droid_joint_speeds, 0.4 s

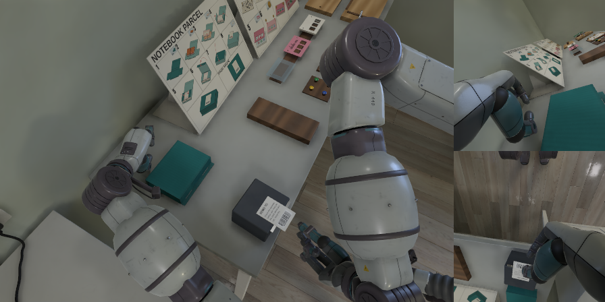R joints 142 -1 -108 127 77 -103 -21, 508 71 95, 84 -50 -22, -17 14 -98, 10, tips 22 37 153, 24 79 155, 9 55 93. L joints 97 17 -33 58 88 -66 -53, 991 30 77, 17 -41 -90, -34 83 -44, 9, tips 24 -37 133, 26 -79 135, 9 -54 92. Torso joints 286. Base. Camera 575 375 836, 24 -49 -84, -89 -45 1

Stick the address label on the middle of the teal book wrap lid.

[-0.08, 0.00, -0.02, -0.01, -0.09, -0.03, -0.06, 0.91, 0.000, 0.000, 0.000, 0.000, 0.000, 0.000, 0.000, 0.000, 0.000, -0.01, -0.01, 0.00, -0.02, 0.00, 0.01, -0.02, 0.93, 0.000, 0.000, 0.000, 0.000, 0.000, 0.000, 0.000, 0.000, 0.000, 0.011, 0.000, 0.000, 0.000]
